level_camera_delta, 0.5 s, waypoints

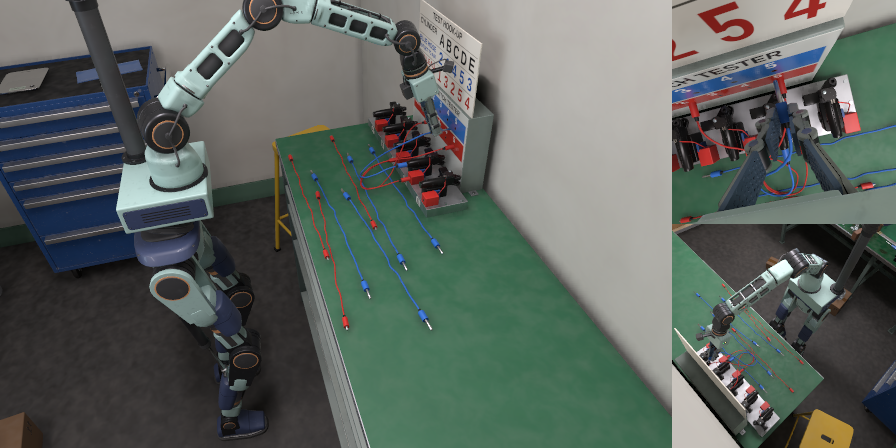R 238 712 1264, 33 94 8, 24 0 -97, 14. Base. Camera 1772, -4 64 77, 100 6 0

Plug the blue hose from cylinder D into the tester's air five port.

R514499502501501499487
